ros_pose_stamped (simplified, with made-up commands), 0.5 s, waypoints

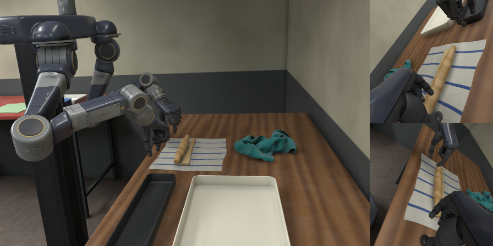R 341 -130 933, 0 -1 -100, 29 96 -1, 21, tips 15 21 125, 15 72 125, 7 43 74, -10 40 66, -22 39 59. L 349 124 922, 13 -4 -99, -75 65 -12, 21, tips 15 -22 124, 15 -72 126, 6 -43 74, -10 -40 66, -21 -39 59. Base. Camera 639 -1202 1351, -16 95 -28, 99 15 -6
right_pose: {position: {x: 0.3410, y: -0.1303, z: 0.9334}, orientation: {x: -0.146, y: -0.989, z: 0.006, w: 0.000}}
right_gripper: {position: 0.0214}
right_thumb: {thumb_x: 0.0149, thumb_y: 0.0215, thumb_z: 0.1246}
right_index: {index_x: 0.0151, index_y: 0.0725, index_z: 0.1255}
right_middle: {middle_x: 0.0066, middle_y: 0.0432, middle_z: 0.0742}
right_ring: {ring_x: -0.0099, ring_y: 0.0401, ring_z: 0.0660}
right_little: {little_x: -0.0215, little_y: 0.0391, little_z: 0.0594}
left_pose: {position: {x: 0.3489, y: 0.1236, z: 0.9225}, orientation: {x: -0.415, y: 0.907, z: -0.044, w: 0.050}}
left_gripper: {position: 0.0207}
left_thumb: {thumb_x: 0.0149, thumb_y: -0.0223, thumb_z: 0.1243}
left_index: {index_x: 0.0151, index_y: -0.0725, index_z: 0.1255}
left_middle: {middle_x: 0.0062, middle_y: -0.0434, middle_z: 0.0738}
left_ring: {ring_x: -0.0100, ring_y: -0.0401, ring_z: 0.0658}
left_little: {little_x: -0.0213, little_y: -0.0392, little_z: 0.0594}
base: {forward: 0.0000, left: 0.0000, turn_left: 0.000}

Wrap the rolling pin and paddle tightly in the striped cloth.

right_pose: {position: {x: 0.3253, y: -0.0929, z: 0.9267}, orientation: {x: -0.077, y: -0.997, z: 0.007, w: 0.001}}
right_gripper: {position: 0.0215}
right_thumb: {thumb_x: 0.0150, thumb_y: 0.0213, thumb_z: 0.1246}
right_middle: {middle_x: 0.0066, middle_y: 0.0433, middle_z: 0.0744}
right_ring: {ring_x: -0.0100, ring_y: 0.0401, ring_z: 0.0662}
right_little: {little_x: -0.0213, little_y: 0.0391, little_z: 0.0594}
left_pose: {position: {x: 0.3318, y: 0.1702, z: 0.9237}, orientation: {x: -0.160, y: 0.987, z: -0.010, w: 0.018}}
left_gripper: {position: 0.0220}
left_thumb: {thumb_x: 0.0149, thumb_y: -0.0213, thumb_z: 0.1243}
left_index: {index_x: 0.0148, index_y: -0.0724, index_z: 0.1258}
left_middle: {middle_x: 0.0061, middle_y: -0.0436, middle_z: 0.0748}
left_ring: {ring_x: -0.0100, ring_y: -0.0401, ring_z: 0.0662}
left_little: {little_x: -0.0210, little_y: -0.0391, little_z: 0.0600}
base: {forward: -0.0001, left: 0.0002, turn_left: 0.000}
